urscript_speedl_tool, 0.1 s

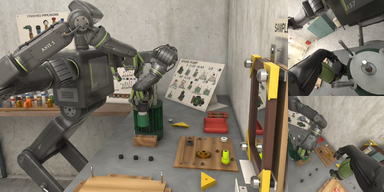R -60 143 826, 10 97 23, 96 -15 23, 43, tips 15 18 124, 24 75 125, 6 76 126, -10 40 66, -22 40 60. L -21 305 1013, -1 100 -2, 95 1 33, 37, tips 15 -21 124, 25 -72 125, 6 -73 125, -10 -43 56, -22 -42 51. Base. Camera 487, -1 25 97, 100 5 0

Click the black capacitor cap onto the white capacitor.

speedl(in_tool([0.000, 0.000, 0.000, 0.00, 0.00, 0.00]), a=5) # right
rq_move(142) # right
set_thumb([0.000, 0.000, 0.000]) # right
set_index([0.000, 0.000, 0.000]) # right
set_middle([0.000, 0.000, 0.000]) # right
set_ring([0.000, 0.000, 0.000]) # right
set_little([0.000, 0.000, 0.000]) # right
speedl(in_tool([0.001, -0.002, 0.005, 0.00, 0.00, 0.00]), a=5) # left
rq_move(197) # left
set_thumb([0.000, 0.000, 0.000]) # left
set_index([0.000, 0.000, 0.000]) # left
set_middle([0.000, 0.000, 0.000]) # left
set_ring([0.000, 0.000, 0.000]) # left
set_little([0.000, 0.000, 0.000]) # left
set_base([0.000, 0.000, 0.00])
